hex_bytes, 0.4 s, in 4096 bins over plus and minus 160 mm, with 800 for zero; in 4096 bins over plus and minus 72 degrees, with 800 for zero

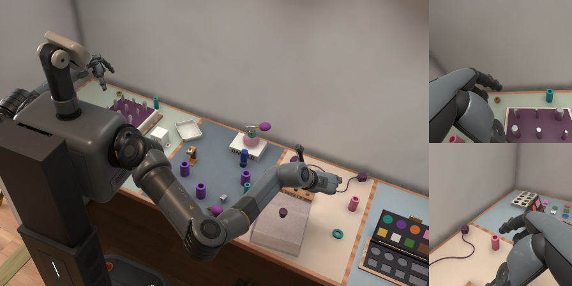R 386 1047 936, 12 81 58, 98 0 -20, 71, tips 17 -13 122, 29 105 124, 6 44 75, -13 40 67. L -416 1001 1439, 35 94 0, -1 0 -100, 71, tips 17 13 122, 29 -105 124, 6 -44 75, -13 -40 66. Base. Camera 1230, 2 68 73, 100 -3 0

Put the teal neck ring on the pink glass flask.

63393B8A684B7AF7DE8478028C880E7E66E178F80080080080080080064B61393783E78872484980273980E7E691E78F800800800800800800800800800
